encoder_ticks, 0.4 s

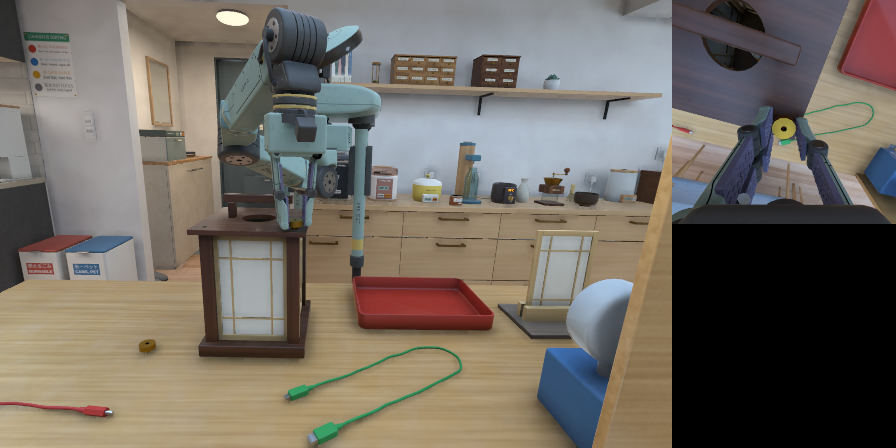R joints 28 108 -73 65 100 -112 -162, 814 66 1046, 0 0 -100, -40 92 0, 24. Torso joints 612. Base. Camera 1322 183 1159, -97 -10 -24, -11 99 3
2362,3274,1214,2782,3182,772,202,24,612,0,0,2048

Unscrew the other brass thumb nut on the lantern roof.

2364,3284,1198,2781,3199,782,538,39,612,0,0,2048
